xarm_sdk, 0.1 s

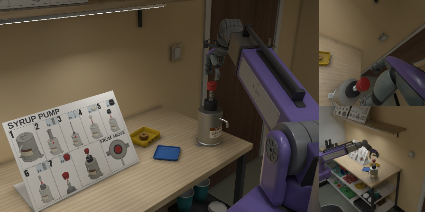R 596 -361 306, 0 0 -100, 86 -52 0, 72, tips 15 3 122, 24 91 123, 6 90 123, -9 31 74, -18 31 65. Base. Camera -157 642 697, 67 -63 -39, -69 -73 -1
arm.set_servo_cartesian([596.0, -360.9, 306.3, -179.8, 0.0, 58.9])
arm.set_gripper_position(661)
arm.move_thumb(14.8, 3.1, 122.1)
arm.move_index(23.8, 90.7, 122.6)
arm.move_middle(6.0, 90.2, 122.9)
arm.move_ring(-8.7, 30.6, 74.3)
arm.move_little(-17.6, 31.2, 65.2)
base.move(0.0, 0.0, 0.0)

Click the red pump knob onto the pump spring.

arm.set_servo_cartesian([572.8, -345.8, 340.5, -179.7, 0.0, 58.9])
arm.set_gripper_position(829)
arm.move_thumb(14.8, -7.9, 122.1)
arm.move_index(23.8, 100.7, 120.6)
arm.move_middle(6.0, 101.2, 122.9)
arm.move_ring(-8.7, 31.6, 77.3)
arm.move_little(-17.6, 32.2, 67.2)
